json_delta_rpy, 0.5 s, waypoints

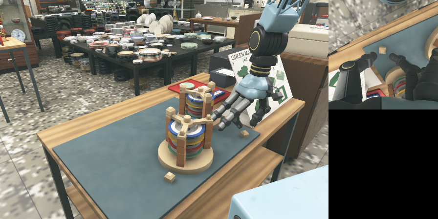R 591 -154 73, 1 6 -100, 4 100 6, 33, tips 0 -29 176, 30 124 157, 0 27 178, -30 123 159. Camera 54 342 480, 83 -29 -47, -33 -94 0

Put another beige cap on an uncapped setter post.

{"arm": {"position": {"x": 0.1, "y": 0.5, "z": -22.5}, "thumb": {"thumb_x": 0.0, "thumb_y": 0.1, "thumb_z": -0.1}, "index": {"index_x": 0.0, "index_y": 0.4, "index_z": -0.6}, "middle": {"middle_x": 0.0, "middle_y": -0.4, "middle_z": -0.1}, "ring": {"ring_x": 0.0, "ring_y": 2.5, "ring_z": -2.4}}}
